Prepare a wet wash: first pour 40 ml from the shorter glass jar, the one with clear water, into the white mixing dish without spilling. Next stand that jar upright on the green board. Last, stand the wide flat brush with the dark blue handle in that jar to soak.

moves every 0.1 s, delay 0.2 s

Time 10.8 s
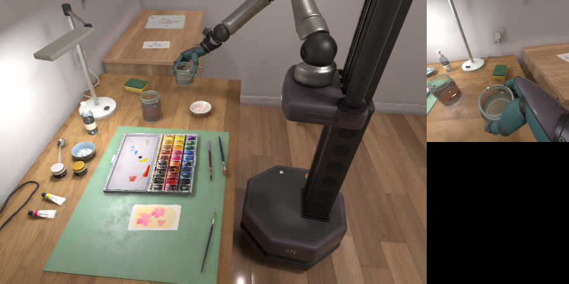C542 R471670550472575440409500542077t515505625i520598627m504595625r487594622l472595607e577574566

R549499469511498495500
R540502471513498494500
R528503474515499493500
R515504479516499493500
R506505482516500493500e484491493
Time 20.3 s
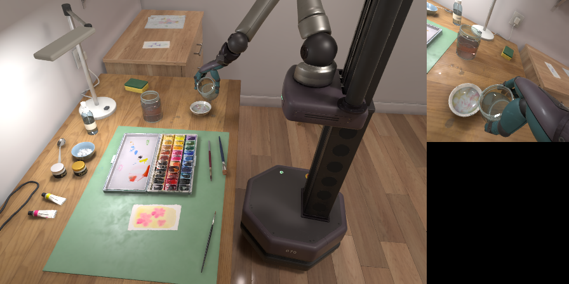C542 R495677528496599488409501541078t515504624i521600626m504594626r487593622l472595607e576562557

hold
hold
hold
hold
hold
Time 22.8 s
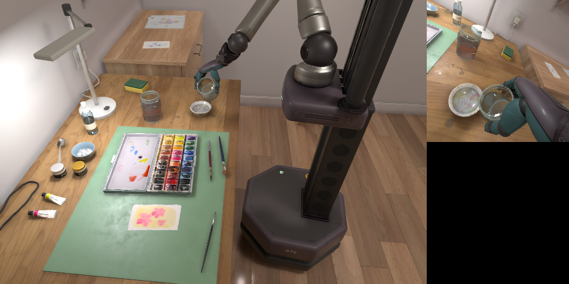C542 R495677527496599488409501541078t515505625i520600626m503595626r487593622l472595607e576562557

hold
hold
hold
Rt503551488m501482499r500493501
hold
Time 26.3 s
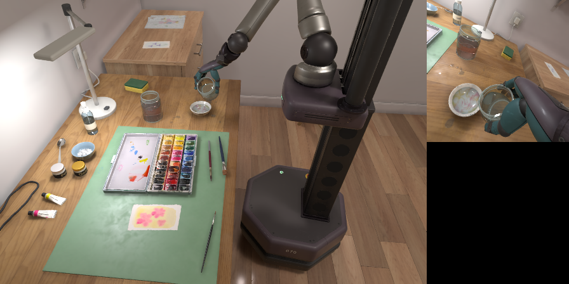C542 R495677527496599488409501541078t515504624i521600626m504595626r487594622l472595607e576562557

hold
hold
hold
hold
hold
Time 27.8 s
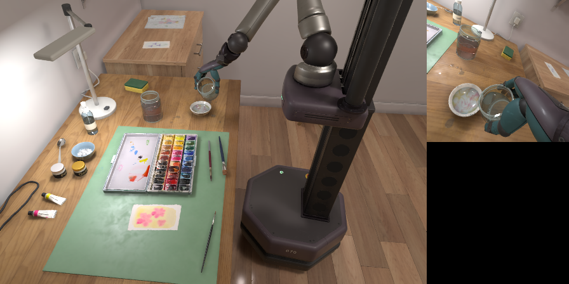C542 R495677527496599488409501541078t515504624i521600626m504595626r487594622l472595607e576562557

hold
hold
hold
hold
hold
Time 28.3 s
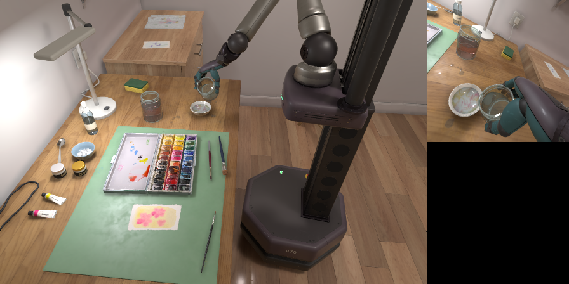C542 R495677527496599488409501541078t515504624i521600626m504595626r487594622l472595607e576562557

hold
hold
hold
hold
hold
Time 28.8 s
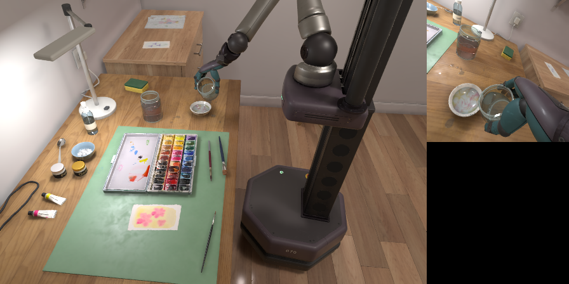C542 R495677527496599488409501541078t515504624i521600626m504595626r487594622l472595607e576562557

Rt502552488r500495500
hold
hold
hold
hold
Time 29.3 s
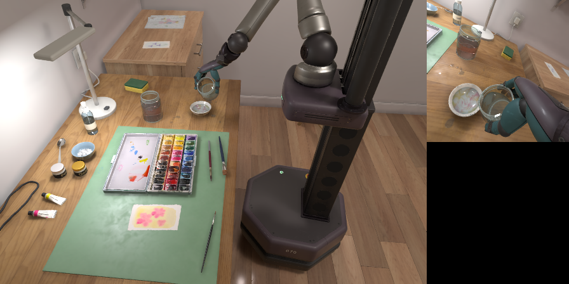C542 R495677527496599488409501541078t514505624i521600626m504595626r487594622l472595607e576562557

hold
hold
hold
Rt504552487
hold
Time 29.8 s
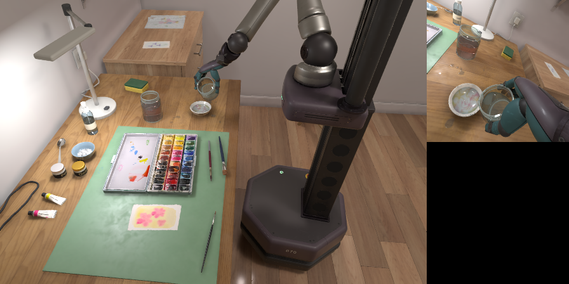C542 R495677527496599488409501541078t514505624i521600626m504595626r487594622l472595607e576562557

hold
hold
hold
hold
hold
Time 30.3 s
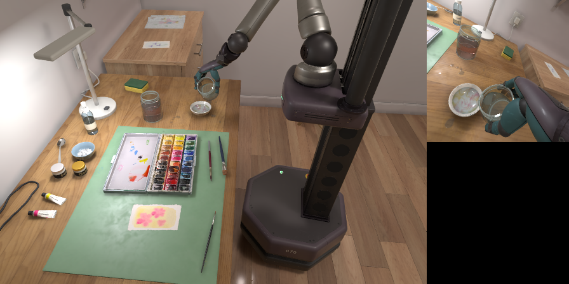C542 R495677527496599488409501541078t514505624i521600626m504595626r487594622l472595607e576562557

Rt505552487
hold
hold
hold
hold
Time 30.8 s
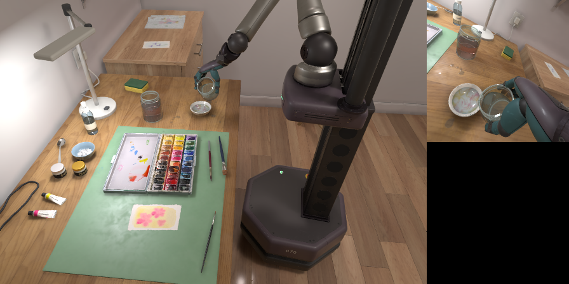C542 R495677527496599488409501541078t515504624i521600626m504595626r487594622l472595607e576562557

hold
hold
hold
hold
Rt505555484i499473502m500478497l501498501
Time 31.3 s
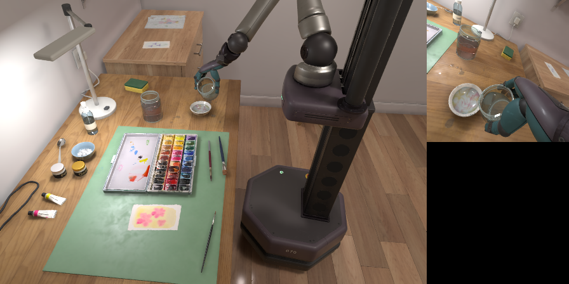C542 R495677527496599488409501541078t515504624i521600626m504595626r487594622l472595607e576562557

Ri499471500l501495502
hold
hold
hold
hold
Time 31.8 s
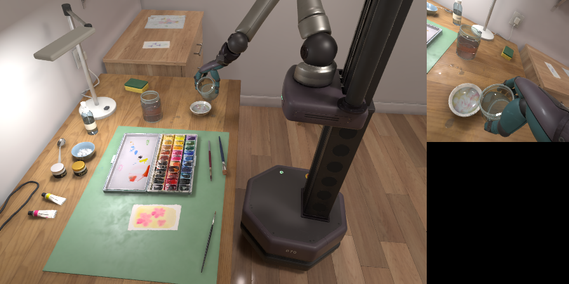C542 R495677527496599488409501541074t517506624i520595626m504595626r487594622l473591609e576562557

hold
R501497500498499501500
R502495500495498502500t501553484r501494500
R503492499491497504500
R503490499487496505500
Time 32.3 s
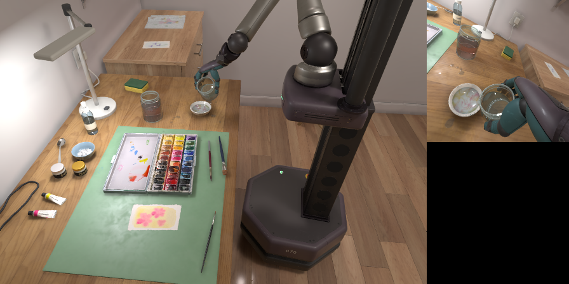C542 R495677527496599488409501540074t517506624i520595626m504595626r487594622l473590609e576562557

R504488499484495506500
R504487498482494507500
R503487490482494507500
R502488479482494507500
R499491463485494505500
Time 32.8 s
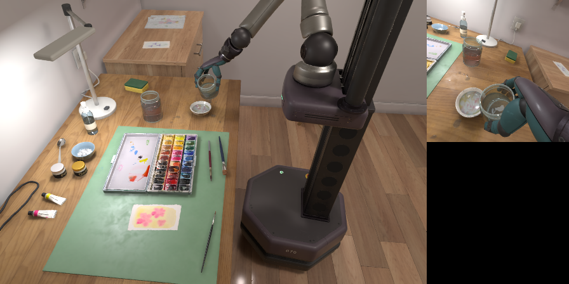C542 R495673527491595469406502534074t517506624i520595626m503595626r487594622l473590609e585562558

R497494449488495504500
R495497439492495502500e490540525
R495498435493496502500t501553485i501475501m501477497e482548525
R495499435494496501500e474549523
R495499435494496501500
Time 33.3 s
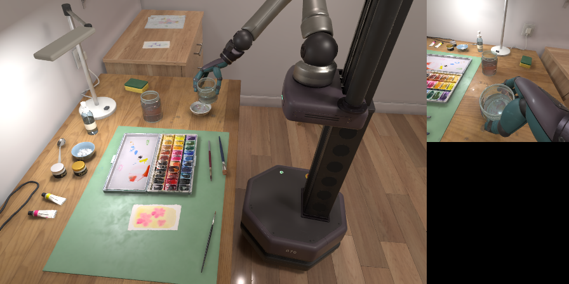C542 R494669511487586450404501526074t516506624i520595626m503595626r487594622l473590609e589572565

R494499435494496501500
R494499435494496502500
R494499435494496502500e449552502
R495498435493496502500e447550496
R495498435493496501500e444548489
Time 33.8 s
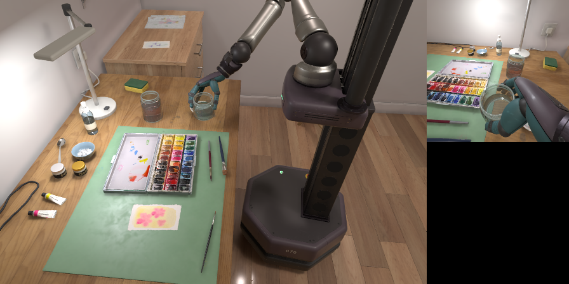C542 R492669483489581442402502521074t515506624i521595626m504596625r487595622l473590609e574592573

R495498435494496501500e442544483
R494499435494496501500e441542476
R494499435494496502500e441538470
R494499435494496502500t504553484e444534465
R495499436495495501500e447531459
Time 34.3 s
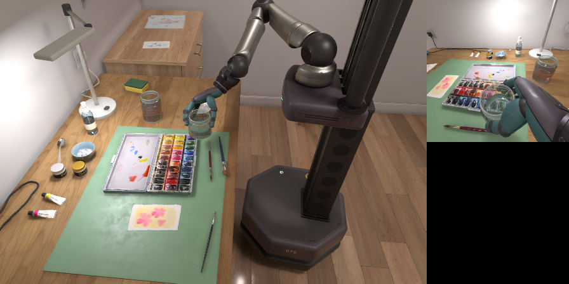C542 R489669456492575434401502515074t515506624i521595626m504596625r487595622l473590609e551612568

R495499436496495501500e449526454
R494499435497495501500e451522450
R494499435498496501500e453515447
R494499435498496501500e457511444
R494499436499495500500e462508443
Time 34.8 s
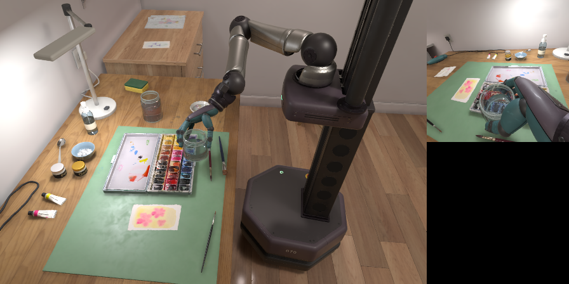C542 R486669428495570429400501508074t515506624i521595626m504596625r487595622l473590609e528624552

R494499436499495500500e466505441
R494499436500495500500e470503439
R494498435500495501500e474502439
R494498435500495501500t505553484i500474500e478500439
R494498436499495500500e483502439
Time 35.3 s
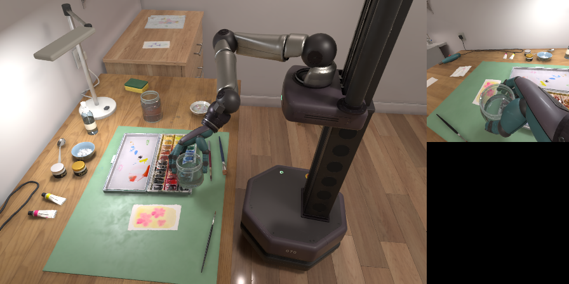C542 R483670401500569428400501501074t515506624i521595626m504596625r487595622l473590609e512627528

R494498436499496500500e486498439
R494498436499496500500e490499439
R494499437500495501500e493496439
R494499439500495501500e497498441
R494504447500496501500e500500448
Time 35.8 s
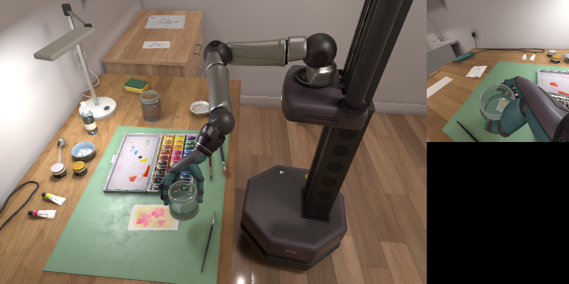C542 R480670373505569428400501494074t516506624i521595626m504595625r487594622l473590609e504627502

R495510458e503508458
R497521475500498500500
R499527488
R500526498
R501521500
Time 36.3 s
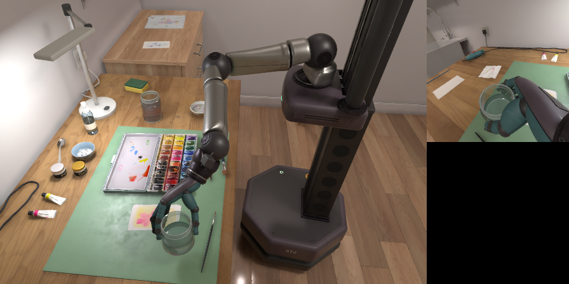C542 R478673352509569429401501488074t516506624i521595626m504595625r487594622l473590609e504629482

R501514501
R501511501
hold
hold
hold
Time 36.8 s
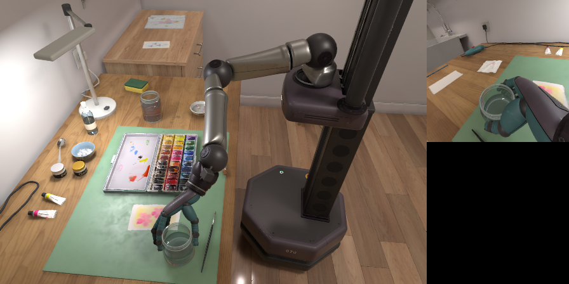C542 R478683351510569429401501488074t516506624i521595626m504595625r487594622l473590609e505633480

R500501501t501529497i500487502m500488500r500497500
Rt499500500i500499500m500500501r499500500
R501500501t499498500i500502500m500502500r500502500l500502499
Rt500497499i500504500m500504500r500505500l500504498
Rt500489499i500509499m500510500r500510500l500508497
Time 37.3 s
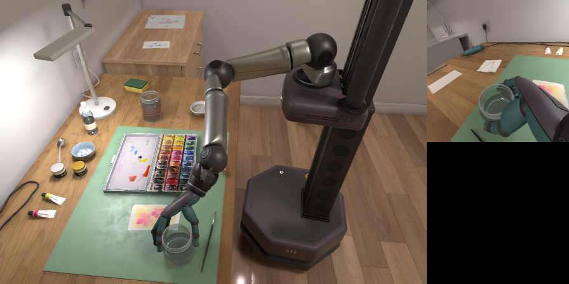C542 R478683351510569429401501488077t517504624i521596626m504596626r487594622l473590609e505634480

Rt499478496m500509500r500508500l499513494
Rt499485498i500504499r500507500
Rt499496499l499507496
Rt499503501l499506497
Rt499503501
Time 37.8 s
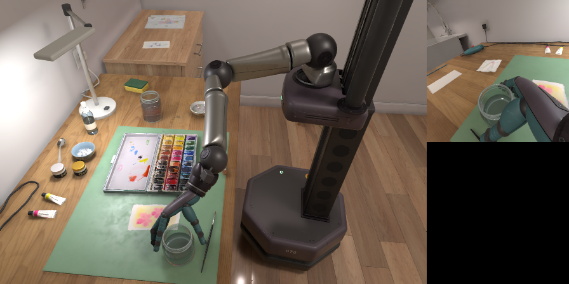C542 R478684351510569429401501488096t516484621i521605624m504606626r487605622l473598605e505634480

hold
hold
hold
hold
hold
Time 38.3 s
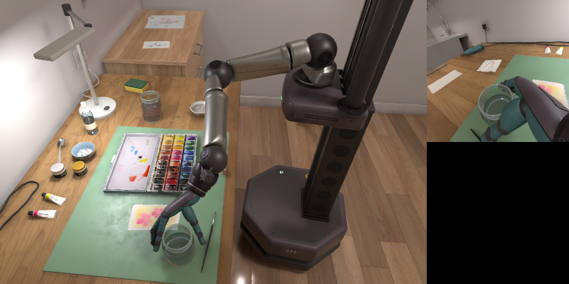C542 R478684351510569429401501488096t515487623i521605624m504606626r487607622l472604602e505634480

hold
hold
hold
R501498501
hold
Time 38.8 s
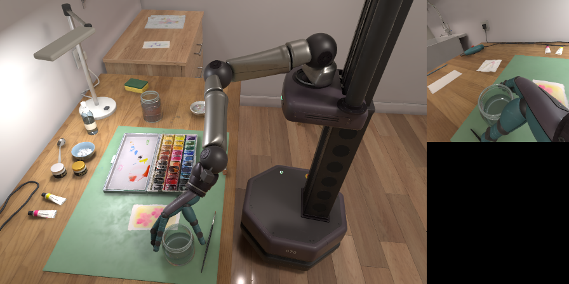C542 R478684351510569429401501488096t515487623i521605624m504606626r487607622l472604602e505634480

hold
R501495505
R500491509
R499484515e498496515
R498479520e497492520
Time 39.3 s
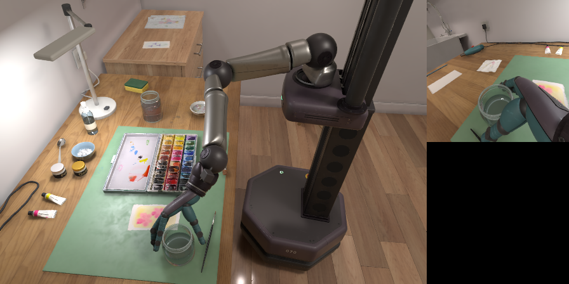C542 R478683351510569429401501488096t515487623i521605624m504606626r487607622l472604602e505634481

R497473525e496485525
R498469528e496480528
R498468528
R498470525
R499476519
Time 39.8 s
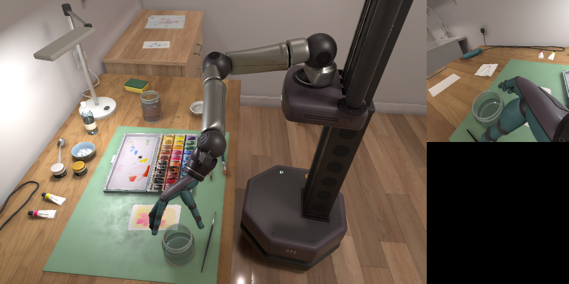C542 R476675359509569428401501488096t515487623i521605624m504606626r487607622l472604602e504629489

R500483514
R501490508
hold
hold
hold
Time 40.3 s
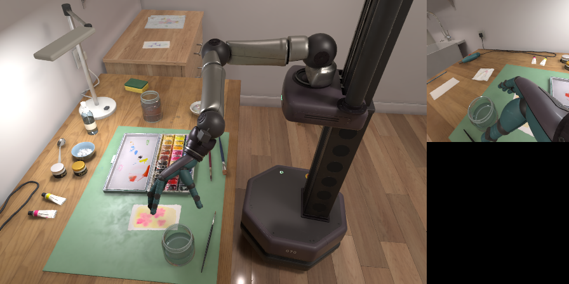C542 R476666367509569429401501488096t515487623i521605624m504606626r487607622l472604602e503622497

Rt500501500
Ri499500500m500493500r500498500
Ri497500499m500470495r500479501l501492504
Ri495500499m501447475r501448487l503464506
Rm502450459r503439457l507440486
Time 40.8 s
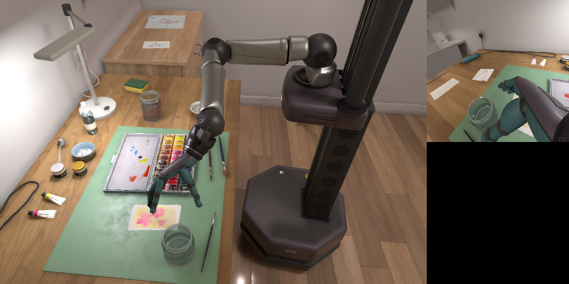C542 R476665367510569429401501488096t515488623i521605624m504605626r487607622l472604602e503622498

Rm501472458r502461448l506449460
Ri498504498m501491479r502488465l507476457
Rm500498493l500497473
Rm500500496
Rr500500498
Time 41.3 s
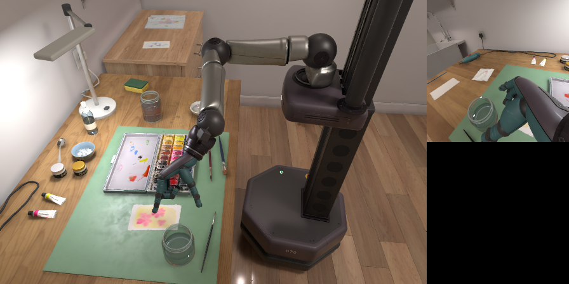C542 R476665367510569429401501488069t515488623i516601625m506544579r490540571l479538571e503622498

Rr500501496l500500498
Rm500500499
hold
hold
R501499501t500502501i501500500
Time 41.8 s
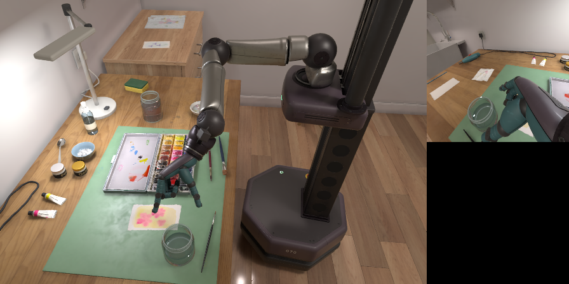C542 R476665367510569429401501488069t515488623i515601625m506544575r490540566l478539560e503622498

R503499506501500500500t500515501i500489500
R505500512503501501500t500517498
R508501522505501501500t500513496i500492497
R512502531508501501500t500509491i500490486
R516503543511500501500t501511485i501489482
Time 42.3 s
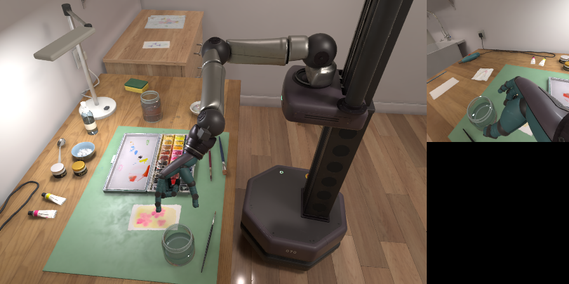C542 R476665369509570429401501488051t515501624i515591626m506544575r490541566l478539560e503621498

R520504551514500502500t501512487i501491486e506478531
R523504558516500502500t501512492i501491495e507477535
R524505561517500502500t501509498i501490500e510475535
R524504562517500502500t501506499i501498499e511472534
R524506563517500502500t500509497i501493496m500500498r500500498l501500498e514469532
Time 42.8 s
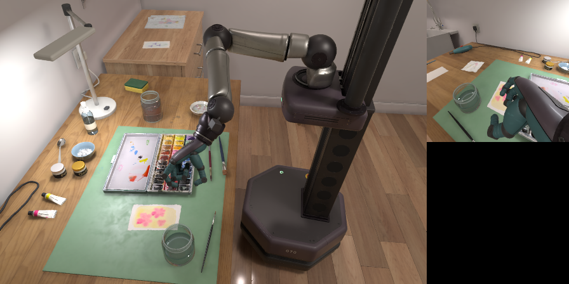C542 R482668386507580441401501489025t516519607i516575608m506544575r490541566l478539560e505614509

R524506562517500502500t500504500i500495500m501500500r500499500l501500500e515470530
R524506562518501502500t500499501i500497502m500500501r500500501l500500501e516470529
R525506562518501502500t501499501i500498502m500500501l500500501e517472527
R524506563518501502500t500501500i500499500e519472526
R524506563518500502500t501509496i502489495m500500498r500500498l500500498e521471526
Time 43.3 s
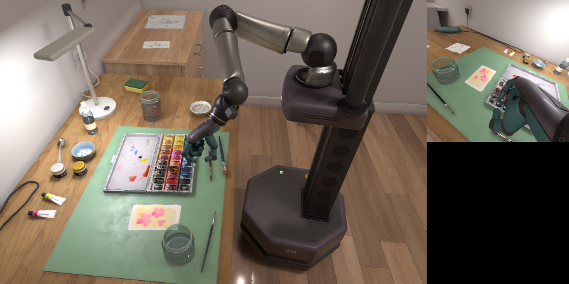C542 R492670413504592462401500490012t517528606i517566607m506543574r490540566l479539559e511602523

R524506562517500501500t500501500i500499500m500500499r499500500l501500500e522472524
R524506561517500501500m500500501l500500501e523473522
R523507558516501501500i499505502m500500501r500500501l500500501e521477520
R519512549514501501500e515486514
R515517538511500501500e508495509
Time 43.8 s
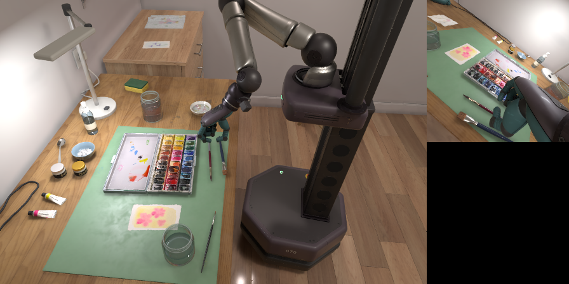C542 R502673439502599485400500491007t517531606i518563607m506543574r490540566l479539559e519590534

R509520523507500501500e500504503
R505518511
R503512504
hold
hold
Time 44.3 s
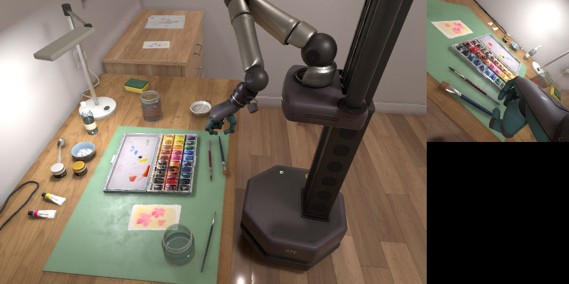C542 R507680455500600500400500491010t517529606i518565608m506543574r490540566l479539560e523588538

hold
hold
R501506499
R501513499
R502523498
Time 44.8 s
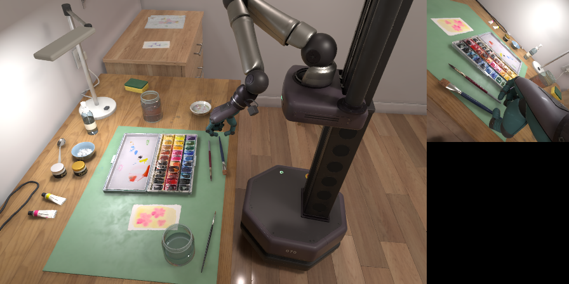C542 R507681455500600500400500491010t517529606i518565608m506543574r490540566l479539560e522589538

R502529499e487526493
R503529498e487526494
R502523499e491523495
R502514499
hold
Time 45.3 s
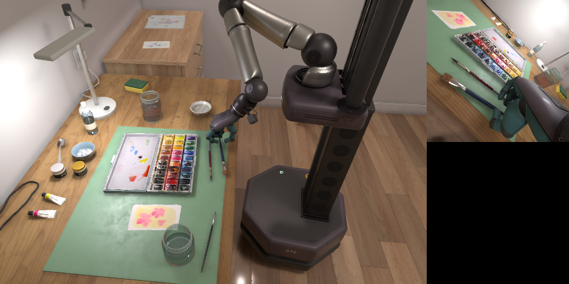C542 R508690454500600500400500491010t517529606i518565608m506543574r490540566l479539560e518597535

hold
hold
hold
R501500501
R500502501
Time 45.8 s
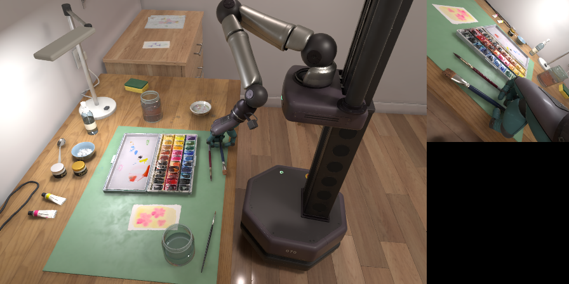C542 R508694454500600500400500491010t517529606i518565608m506543574r490540566l479539560e517600534

R500504501
R500506500
R501506500
R501506500
R501505501
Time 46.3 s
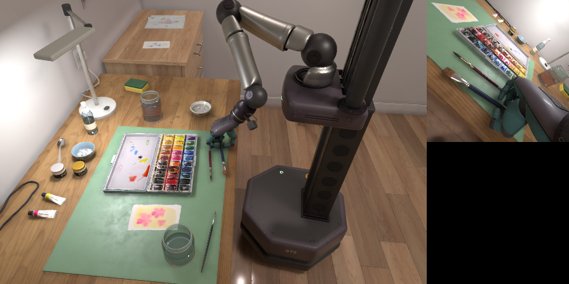C542 R508695454500600500400500491010t517529606i518565608m506543574r490540566l479539560e516601534

hold
R501499500
Ri500500501
hold
hold
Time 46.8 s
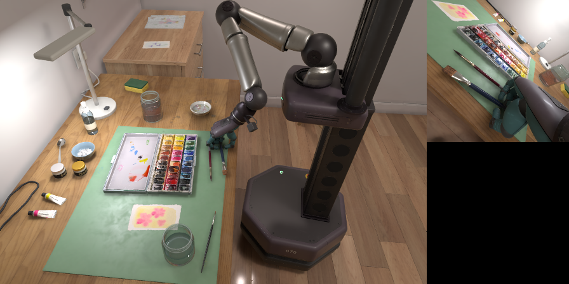C542 R508697454500600500400500491010t517529606i518565607m506543574r490540566l479539560e516602534

hold
hold
R501500501t500505500i500496500
Ri500495500
hold
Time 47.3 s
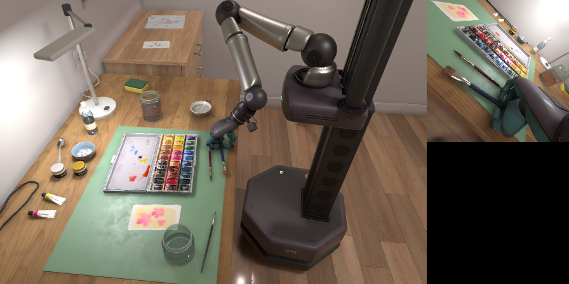C542 R508697454500600500400500491010t517529606i518564608m506543574r490540566l479539560e516602534

Rt500502500i500495500
Ri500495500
Rt500502500
Rt500501500i500500501
Rt500500499i500498499r500500499l500500499
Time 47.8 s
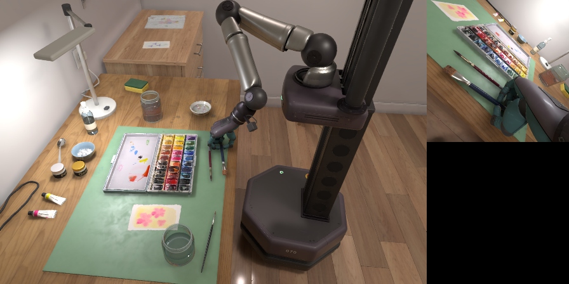C542 R508697454500600500400500491001t517535606i518558608m506543574r490540566l479539560e516602534

Rt501502498i501497498m500500497r500500497l501500497
hold
Rt501503499i501496499m500500497r500500497l501500497
Rt500503499m500500497r500500497
Rm500500497r500500497l500500498
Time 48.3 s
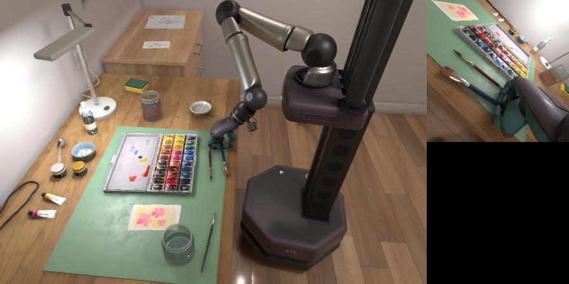C542 R508697454500600500400500491000t518535606i519556607m506543572r490540564l479539557e516602534

Rt500504499m500500497r500500497l500500498
Rm500500497l500501498
R501498500m500500497r500501498
R501495500
R501491500i500496498m500501498l500501499
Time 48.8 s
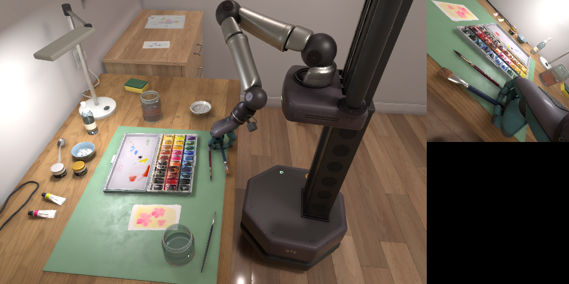C542 R508697454500600500400500491000t517535606i519556608m506543567r490540560l479540554e516602534

R501489500m500501499r499501499
R501486500
R501482500
R501474500e509479505
R501464500e514471507
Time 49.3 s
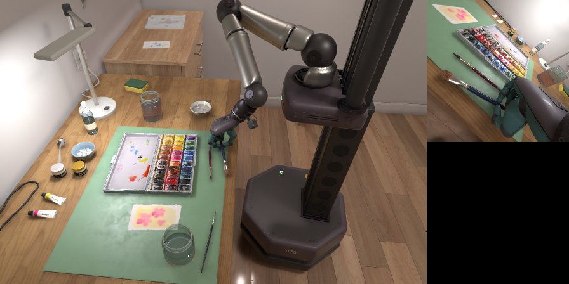C542 R508694454500600500400500491000t517535606i519556608m506544564r490541558l478541553e517599534

R499456497501499501500e515465503
R496452489504497502500e511462492
R491455477507495504500e501465475
R485462462512492506500e488471453
R481469451515490508500e481477437
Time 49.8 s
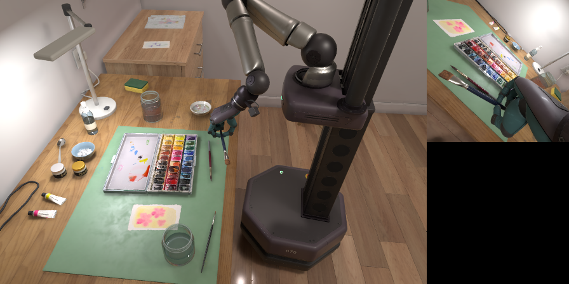C542 R507679453499600501400499490000t517535606i519556608m506544564r490542558l478541552e521587535

R478472444517488509500e481481428
R477473441518487510500e485485427
R477474441518487510500e490488429
R477474442518487511500e495491431
R477474442518487511500e499493434
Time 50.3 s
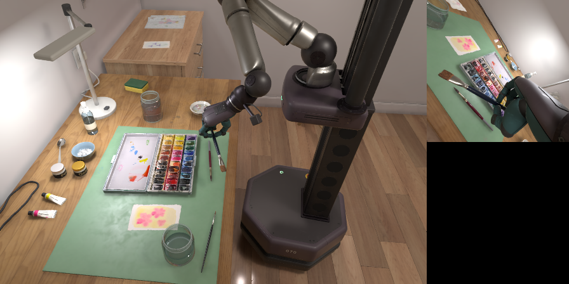C542 R499665434487597521403492475000t517535606i519556608m506544564r490542558l478541552e516577511

R477474442518487511500e502496437
R478474442517487510500e504500440
R477474443517488510500e506502443
R477475443517487510500e508504445
R477475443518487511500e510506446
